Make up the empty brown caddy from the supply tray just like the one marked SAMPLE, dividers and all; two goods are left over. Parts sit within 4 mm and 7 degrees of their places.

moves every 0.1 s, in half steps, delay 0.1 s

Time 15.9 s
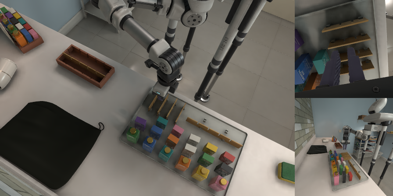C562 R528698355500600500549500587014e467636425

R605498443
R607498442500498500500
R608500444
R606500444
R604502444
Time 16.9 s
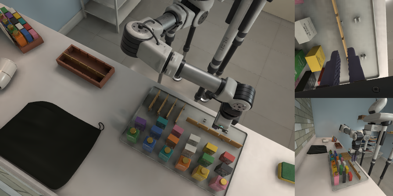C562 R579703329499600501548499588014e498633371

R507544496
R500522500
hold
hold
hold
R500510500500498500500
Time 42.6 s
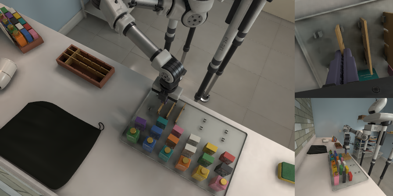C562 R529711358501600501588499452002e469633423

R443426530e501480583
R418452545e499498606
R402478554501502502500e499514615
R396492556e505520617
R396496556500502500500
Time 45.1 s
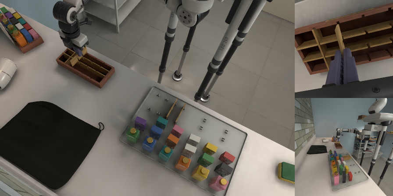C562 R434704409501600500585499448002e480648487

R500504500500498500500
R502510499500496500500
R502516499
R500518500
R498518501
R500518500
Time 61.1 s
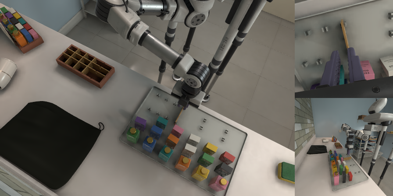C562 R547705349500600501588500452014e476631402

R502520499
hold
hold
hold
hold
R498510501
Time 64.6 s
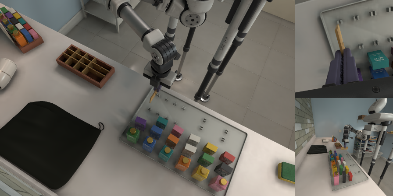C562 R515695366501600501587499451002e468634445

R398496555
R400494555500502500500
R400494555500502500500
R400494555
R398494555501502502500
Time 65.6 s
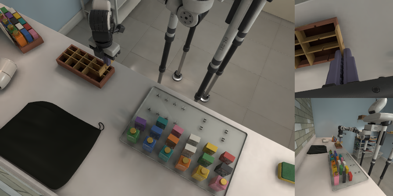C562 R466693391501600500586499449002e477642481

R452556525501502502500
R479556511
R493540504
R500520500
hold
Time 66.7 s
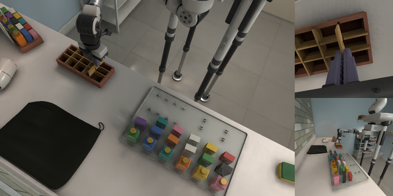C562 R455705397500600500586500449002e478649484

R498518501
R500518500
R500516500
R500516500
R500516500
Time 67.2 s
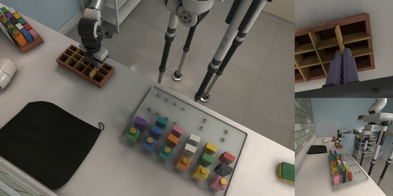C562 R455710397500600500586500449002e478652485

R500516500
hold
hold
R500500500
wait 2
R500508500
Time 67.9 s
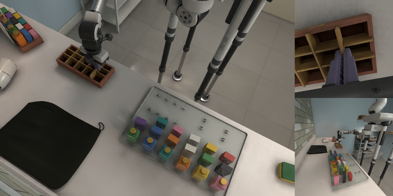C562 R455713397500600500586500449002e478653485

R500516500
R500518500
R500514500
R500510500
R500506500500500500512
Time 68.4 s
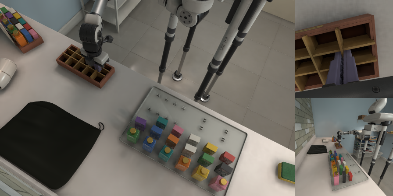C562 R455716397500600500586500449002e478654485

hold
hold
hold
hold
hold
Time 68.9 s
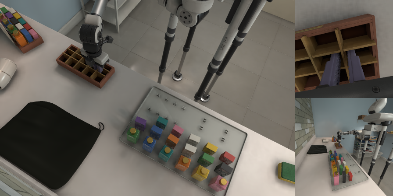C562 R455716397500600500586500449014e477655485

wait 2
R500488500
R500472500
R502442499
R506422495500496500519
R526420477500486500500
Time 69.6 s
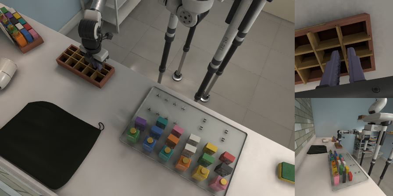C562 R455708397500600500586500449014e478652485

R552436457500474500500e485474467
R572462444500466500500
R580484438500462500500
R584496436501462497500
R583498434501460497500
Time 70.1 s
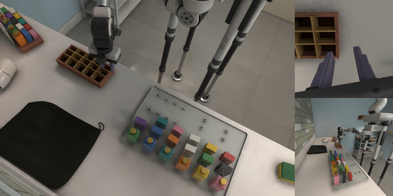C562 R471697385500600500596500473033e474645477

R583498434500460500500
R583496434500460500500
R583496434499462498500
R583496434499462498500
R584498436500462500500
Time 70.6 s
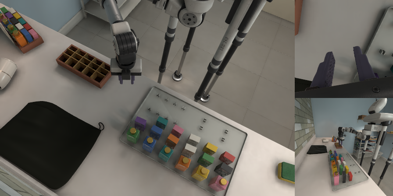C562 R492696369500600501600499507033e468643458

R584498436500460500500
R583498434499460498500
R583496434499460498500e499504394
R584496436500462500500
R584498436500462500500
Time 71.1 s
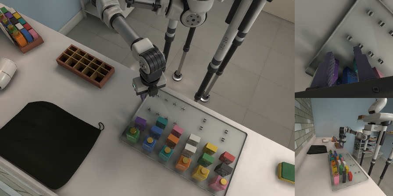C562 R513695353500600501591499541033e466642432

R583498434497460499500
R583496434497460499500
R584496436500462500500
R584498436500462500500
R583498434500460500500
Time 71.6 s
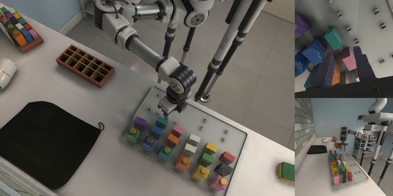C562 R535695337500600501572499569033e472641404

R583498434499460498500
R582502437499462498500
R577512440499464498500
R559538453498472501500
R539562471498482501500
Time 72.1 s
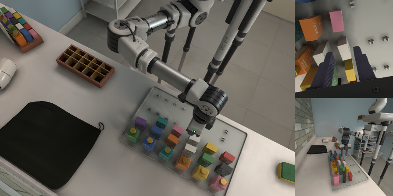C562 R555696321500600501545499589033e485642381

R518562486498492501500
R506542495499496498500
R500520500e499518498
Re496512502
hold
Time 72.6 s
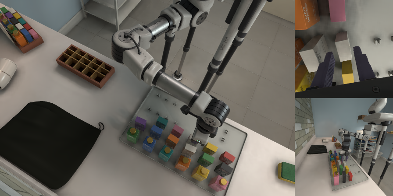C562 R558707318500600501539499592033e489648375

hold
hold
R502510499
R502518499
R502524499
R500522500
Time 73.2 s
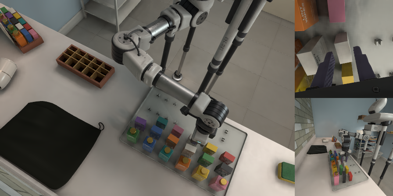C562 R559709318500600501540499592033e489649375

R500518500
R500514500
hold
hold
hold
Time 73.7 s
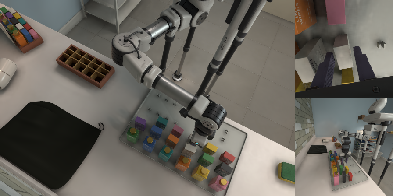C562 R559713318500600501540499592033e489651375

R500500500500500500467
hold
hold
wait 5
R500486500
R500468500
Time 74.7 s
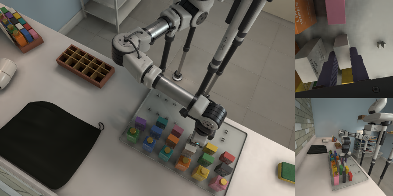C562 R559713318500600501540499592021e489651375

R498436501
R495412503
R481402515
R460412532500502500500
R434442555
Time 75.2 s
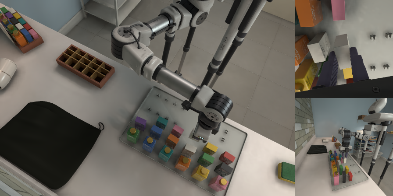C562 R557696319500600500540500592021e488643377

R414474570
R404494575501502502500e434510602
R404500575
R405500577502504499500
R405500577
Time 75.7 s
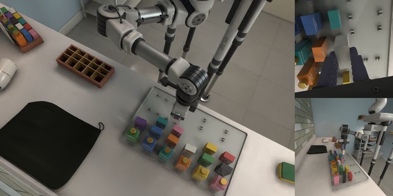C562 R537689335500600500541501591021e474641400

R403498578
R405500577501502502500
R405500577e486490629
R404498575501502502500e496484631
R403498578500502500500
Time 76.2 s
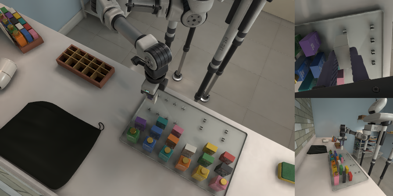C562 R512689354500600500543500590021e465644431

R405498577500504500500
R404500575e519500610
R404498575e529482607
R405498577503502501500e530490601
R406498579
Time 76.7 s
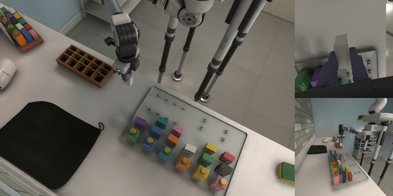C562 R488688373500600500545500589021e469643461

R405500577500504500500
R404500575e539486574
R405498577e541476565
R405496577501502502500
R405498577
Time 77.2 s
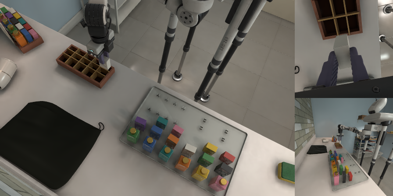C562 R463688393501600499547500588021e477642481

R403500578500504500500
R405500577
R407500576
R407502576503502501500
R409510572
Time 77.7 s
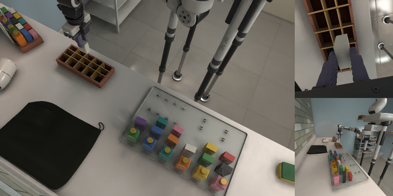C562 R439687412501600499548501587021e482645490

R428536556501502502500
R450560538
R475560517
R492544506
R500522500
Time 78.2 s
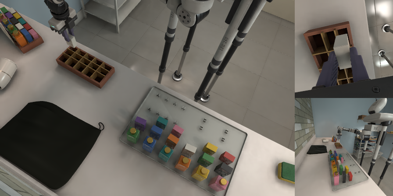C562 R423697425501600499550500587021e483650492

hold
hold
R501502497
R501506497
R499512498
R500518500
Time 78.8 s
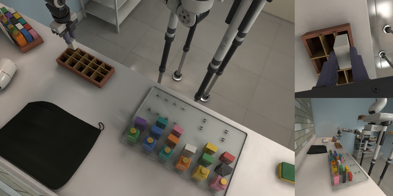C562 R423700424500600500550500587021e483652492

R500526500
R500532500
R500536500
R500536500
R500530500
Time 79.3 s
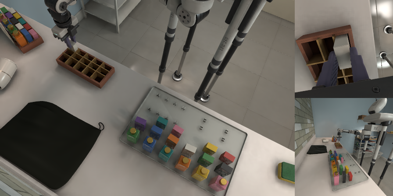C562 R423707424500600500550500587021e483655492

R500522500
R500512500
hold
hold
R500500500500500500512
hold
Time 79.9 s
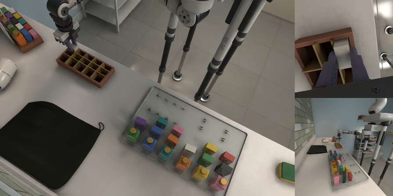C562 R423712424500600500550500587021e483658492

hold
hold
hold
hold
R500486500
R500468500
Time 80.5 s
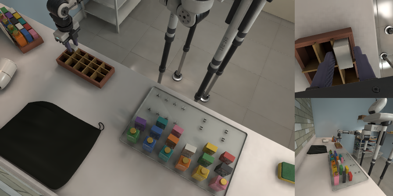C562 R423712424500600500550500587033e483658492

R504438498
R511418492
R536420470
R565442448
R585472433
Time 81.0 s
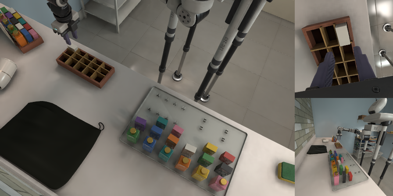C562 R428695421500600500550501587033e483650492

R594490429
R596500425
R598500424e483498475
R598500424
R598502424
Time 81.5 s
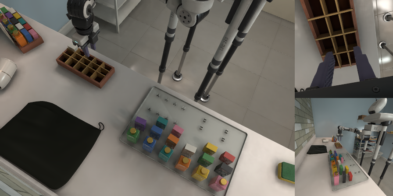C562 R452693403500600500550500587033e481646488

R598502424
R597500422
R598500424
R596500425499498498500
R596500425
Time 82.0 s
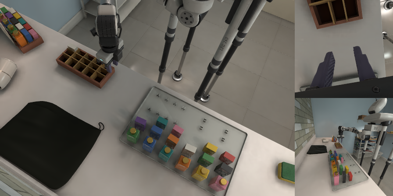C562 R477693384500600500550500587033e474643475

R598500424
R598500424
R598500424
R596500425
R596502425
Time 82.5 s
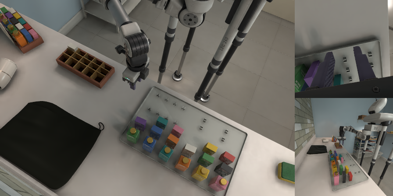C562 R501693365500600500549499587033e468638451

R596500425
R598500424498498501500
R598500424
R598500424
R596500425
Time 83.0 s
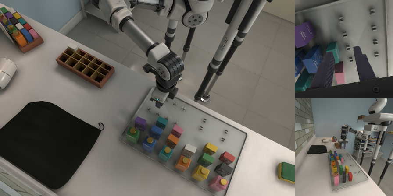C562 R526694346499600500548500587033e470632420

R596500425
R596502425
R599500426
R599500426
R596500425
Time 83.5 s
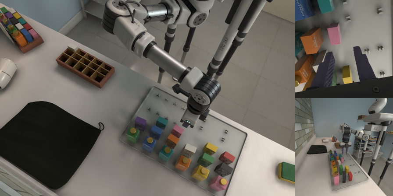C562 R551694327500600500548500588033e483630390

R594506426500498500500
R590514430
R572538444
R546562463
R520564483
